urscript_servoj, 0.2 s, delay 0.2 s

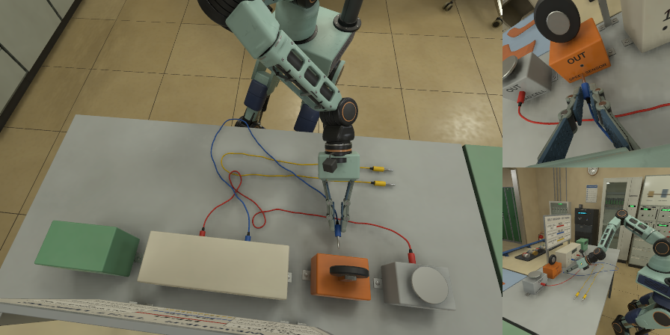R joints 5 63 57 122 30 -53 133, 507 398 60, 66 46 -60, 43 -88 -21, 13. Torso joints 331. Camera 769 321 754, -36 -26 -90, -54 84 -3
servoj([0.0864, 1.1030, 0.9924, 2.1247, 0.5173, -0.9309, 2.3136])
rq_move(230)
set_torso([0.331])

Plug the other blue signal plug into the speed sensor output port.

servoj([0.0851, 1.1045, 0.9895, 2.0914, 0.5343, -0.8931, 2.2962])
rq_move(255)
